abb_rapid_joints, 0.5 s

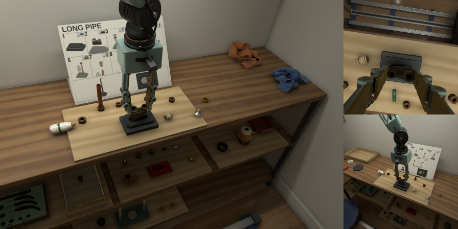R joints -28 46 104 0 30 -62, 714 359 105, 0 0 -100, -100 0 0, 62. Torso joints 158. Camera 453 -324 732, 37 64 -67, 90 -43 9
MoveAbsJ [-27.6,45.8,104.1,0.2,30.1,-62.3], vmax, fine, tool0;
g_MoveTo 62.4;
Set_torso [158.1];

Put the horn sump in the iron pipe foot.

MoveAbsJ [-27.4,48.0,104.3,0.9,27.6,-63.4], vmax, fine, tool0;
g_MoveTo 52.8;
